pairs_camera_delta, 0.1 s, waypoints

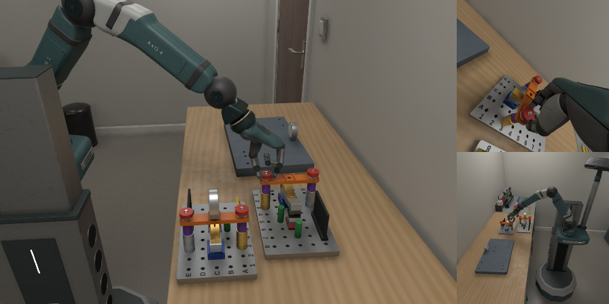R 98 52 909, 1 93 37, 100 2 -8, 10, tips 4 30 123, 16 64 126, 7 45 70. Base. Camera 596, -2 -89 -46

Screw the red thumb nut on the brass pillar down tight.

position x=-2 y=+0 z=-1 rotation rx=-0.1 ry=+0.3 rz=+0.3 grip=+10 thumb thumb_x=+10 thumb_y=-7 thumb_z=+1 index index_x=-1 index_y=+6 index_z=+0 middle middle_x=+0 middle_y=+0 middle_z=-1 | base forward=+0 left=+0 turn_left=+0.0
